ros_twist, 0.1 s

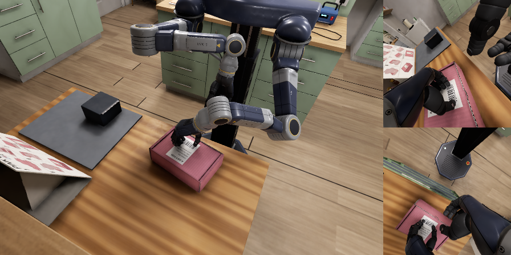R 363 19 1037, 81 -14 -57, -56 10 -82, 24, tips 15 27 124, 21 66 125, 4 66 126, -13 67 122, -27 69 110. L 479 -2 947, 0 6 -100, 1 100 6, 36, tips 15 -21 124, 21 -72 125, 4 -72 125, -13 -73 121, -28 -75 109. Base. Camera 972 226 1609, -62 -28 -73, -44 90 4

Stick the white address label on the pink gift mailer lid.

right_twist: {linear: {x: 0.000, y: 0.000, z: 0.000}, angular: {x: 0.00, y: 0.00, z: 0.00}}
right_gripper: {position: 0.024}
right_thumb: {thumb_x: 0.000, thumb_y: 0.000, thumb_z: 0.000}
right_index: {index_x: 0.000, index_y: 0.000, index_z: 0.000}
right_middle: {middle_x: 0.000, middle_y: 0.000, middle_z: 0.000}
right_ring: {ring_x: 0.000, ring_y: 0.000, ring_z: 0.000}
right_little: {little_x: 0.000, little_y: 0.000, little_z: 0.000}
left_twist: {linear: {x: 0.005, y: 0.042, z: 0.128}, angular: {x: -0.02, y: 0.01, z: 0.05}}
left_gripper: {position: 0.037}
left_thumb: {thumb_x: 0.000, thumb_y: 0.000, thumb_z: 0.000}
left_index: {index_x: 0.000, index_y: 0.000, index_z: 0.000}
left_middle: {middle_x: 0.000, middle_y: 0.000, middle_z: 0.000}
left_ring: {ring_x: 0.000, ring_y: 0.000, ring_z: 0.000}
left_little: {little_x: 0.000, little_y: 0.000, little_z: 0.000}
cmd_vel: {linear: {x: 0.000, y: 0.000}, angular: {z: 0.00}}
